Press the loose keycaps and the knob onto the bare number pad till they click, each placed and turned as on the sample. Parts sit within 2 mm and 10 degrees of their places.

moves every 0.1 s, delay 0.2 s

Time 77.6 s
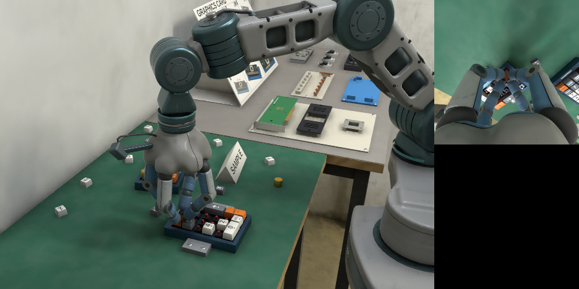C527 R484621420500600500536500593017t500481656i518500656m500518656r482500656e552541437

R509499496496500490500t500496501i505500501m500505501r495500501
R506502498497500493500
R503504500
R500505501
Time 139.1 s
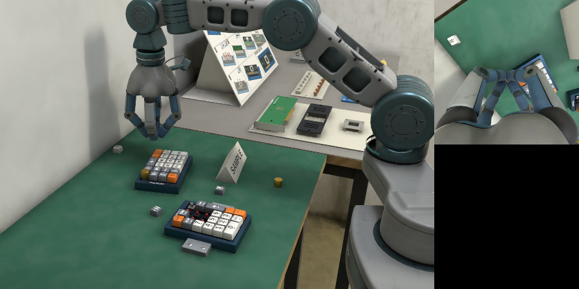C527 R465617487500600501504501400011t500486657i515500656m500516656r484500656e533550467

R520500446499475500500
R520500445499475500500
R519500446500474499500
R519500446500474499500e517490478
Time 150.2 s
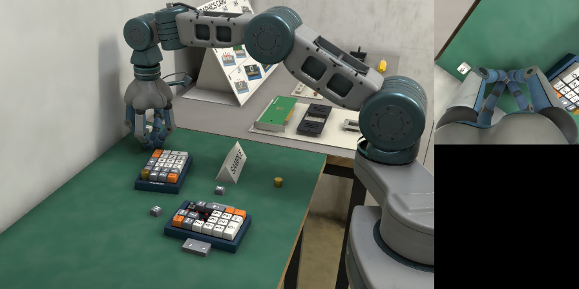C527 R460630503500600500470500404011t500485656i515500657m500515656r484500656e526558474

R507473484e510486492
R513472472e517483487
R519480458500501500500e525479480
R523491447500502500500e530479475
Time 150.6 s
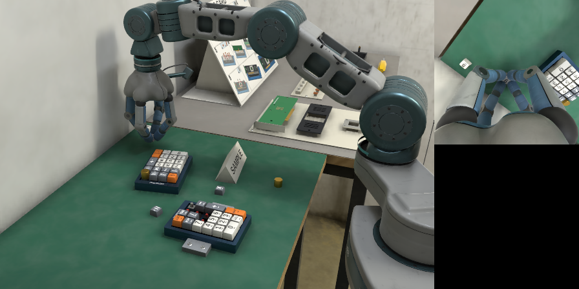C527 R462623499500600500470500404011t500485656i515500657m500515656r484500656e529554472

R526498442
R527499442499501499500
R527500442499501499500
R526500441499502499500
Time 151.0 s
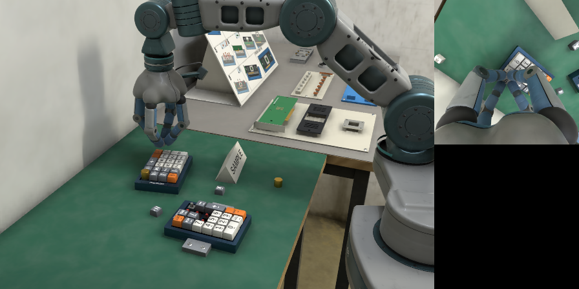C527 R471617478499600501469501405011t500485656i515500657m500515656r484500656e541545461

R526500441
R526500443499501499500e524491477
R524500446499501499500
R523501449
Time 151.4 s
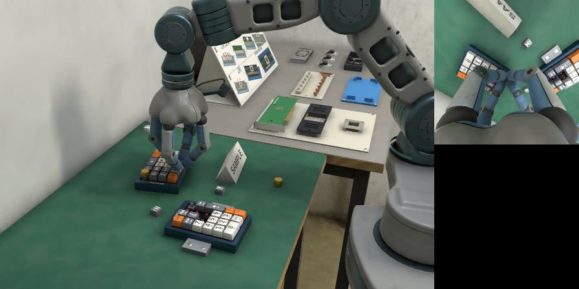C527 R483617453500600501466501406011t500485656i515500657m500515656r484500656e553537450

R518503457499501500500
R514505466
R510507477499501499500e502496495
R506508486e498495499
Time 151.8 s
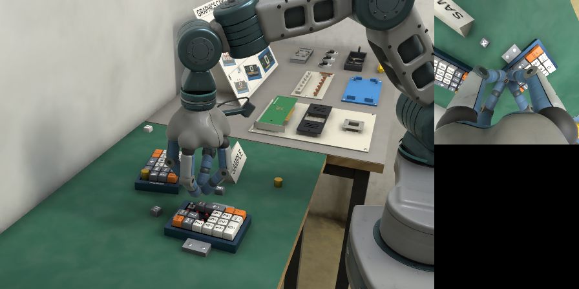C527 R492618432499600501465500406011t500485656i515500657m500515656r484500656e561534442

R503505494e498496501
R501501499500500500500
R500500500
hold
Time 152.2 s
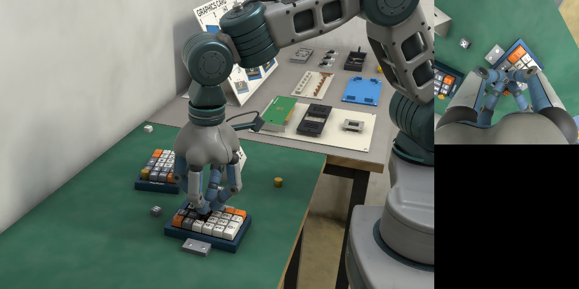C527 R495621425500600500464500407011t500485656i515500657m500515656r484500656e562532440

R500501500t500505498i492500496m499492496r507500497
R500502500t500502499i497500499m500497499r502500499
R501503500t500499500i501500500m500501500r499500500
Rt500497500i503500500m500503500r497500500
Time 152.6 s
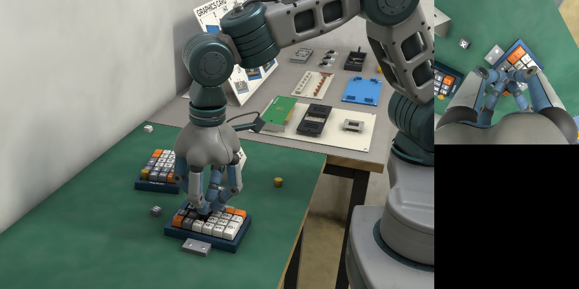C527 R495621425500600500464500407012t500485656i515500657m500516656r484500657e562532441

R500501500t500496500i504500500m500504500r496500500
R500499500
R500498500t500494500i506500500m500506500r495500500
R505495498498500496500t500493500i507500500m500506500r494500500
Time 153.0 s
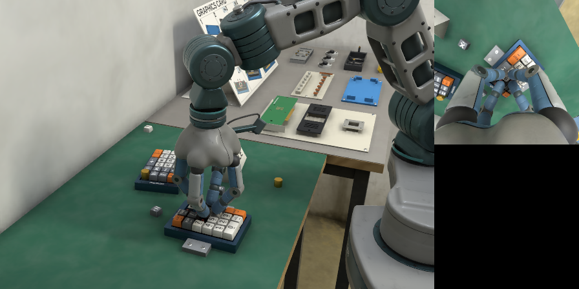C527 R496622425500600500464500407018t500482657i518500657m500519657r481500657e562532440

R509493496496500491500i507500500m500506500
R510496496496500489500t500496501r496500501
R508500497496500490500m500502501
R505502498498500493500
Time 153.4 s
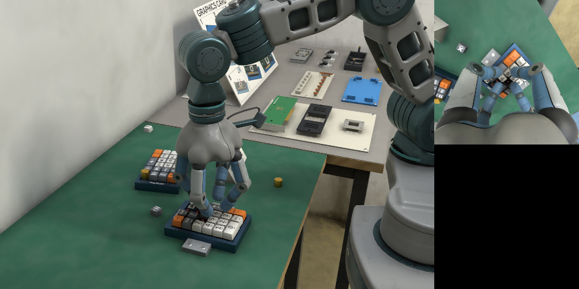C527 R498619424508600497464500407031t500475657i525500657m500525657r475500657e560532441

R502503500499500497500
R500505500
R499506501
R498509502
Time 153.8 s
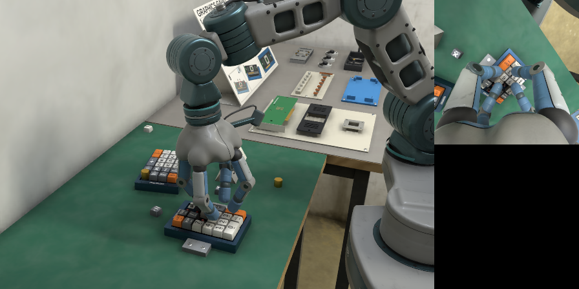C527 R500620423516599494464500407034t500473658i526500657m500526658r474500658e556534443

R498512502
R500511501r494500503
Rr491500505
Rr489500506
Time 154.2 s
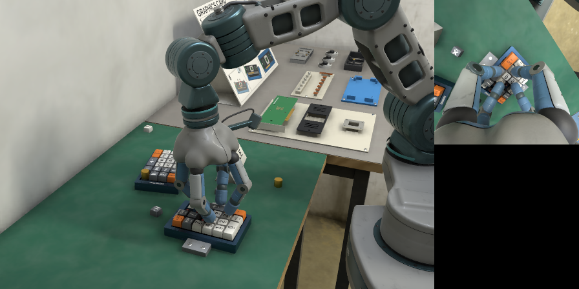C527 R499622423515599494464500407034t500473658i526500657m500526658r480500654e555534443

Rr487500506
R502506500i496500501m500494500r493500506
R500499504500502499500r496500505
R498492512501506500500m500499500r497500504
R492489526503513502500i495500500r500500502
R487488538505520505500i494500500r505500500
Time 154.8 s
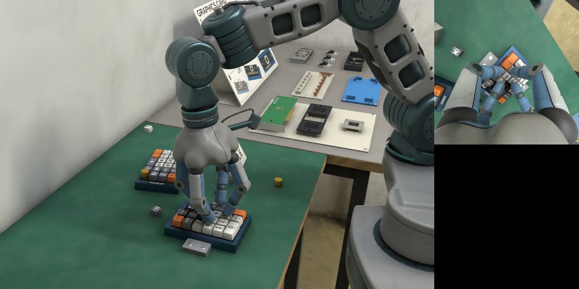C527 R499621424514599494464500407034t500473658i524500658m500526659r481500655e555534443

R482493547506528508500i494500500e510501508
R480497554506533510500i494500500r505500500
R480500557505535511500i494500500r505500500
R478500558504535512500i494500500r505500500
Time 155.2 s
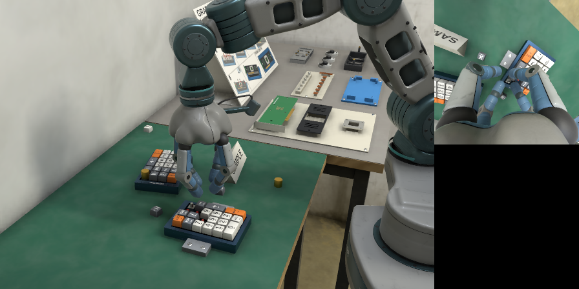C527 R493617439506600497438502421033t500473658i518500658m500525658r482500658e558533447

R478500558503535513500i494500500r505500500
R479500558502535514500i494500500r505500500e502508514
R479500558500535515500i494500500r505500500
R479500557498535515500r505500500
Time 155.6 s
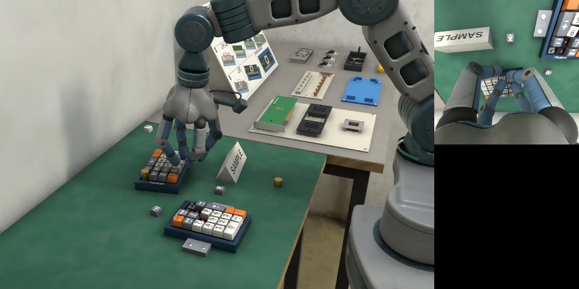C527 R483617464490599503408492462033t500473658i512500658m500525658r487500658e560535453

R478500558496535516500t500502499i497500498m500496498r502500498
R478501558495534516500t500506498i493500495m500491496r507500496
R479500558494533517500t500505500i498500499m500494500r504500500e496515523
R478500557492532518500m500497501r503500500e497518524
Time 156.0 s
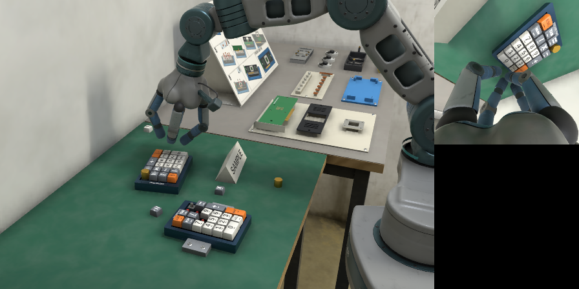C527 R474617489473596510405471513032t500473657i508500658m500525658r491500658e559539461

R480500554490532518500t500502501m500499502r503500500
R481501550489531518500t500504500m500496500
R484504541490528518500t500505500m500495500
R487506532490524517500t500505500m500495500
